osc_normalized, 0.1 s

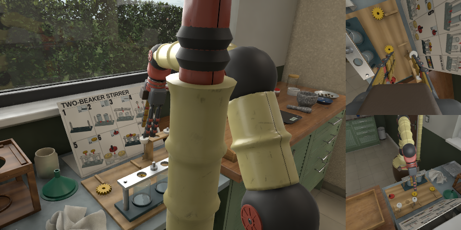R 664 117 197, 20 13 -97, 96 15 22, 51. Base. Camera -194 260 601, 89 -25 -38, -25 -97 4

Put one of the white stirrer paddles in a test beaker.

[0.084, -0.006, -0.023, 0.027, 0.070, -0.018, 0.23, 0.000, 0.000, 0.000]
